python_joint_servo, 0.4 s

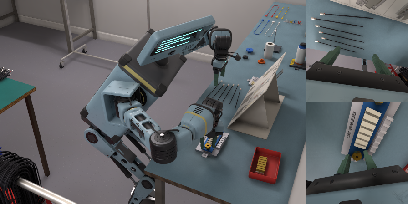R joints 130 46 -89 121 95 -92 -40, 446 -185 40, -1 0 -100, 91 42 -1, 40. L joints 135 59 -74 129 -72 104 -114, 394 249 134, 1 0 -100, -12 -99 0, 97. Torso joints 260. Base. Camera 673 -1390 1091, -31 77 -56, 93 36 -2
right.servo_j([2.271, 0.808, -1.555, 2.110, 1.661, -1.611, -0.701])
right.gripper.move(0.040)
left.servo_j([2.353, 1.037, -1.298, 2.258, -1.253, 1.822, -1.992])
left.gripper.move(0.097)
torso.move(0.260)
base.move(0.000, 0.000, 0.000)

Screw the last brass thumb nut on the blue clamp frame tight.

right.servo_j([2.271, 0.807, -1.550, 2.111, 1.662, -1.615, -1.609])
left.servo_j([2.355, 1.038, -1.296, 2.257, -1.250, 1.823, -1.993])
torso.move(0.259)
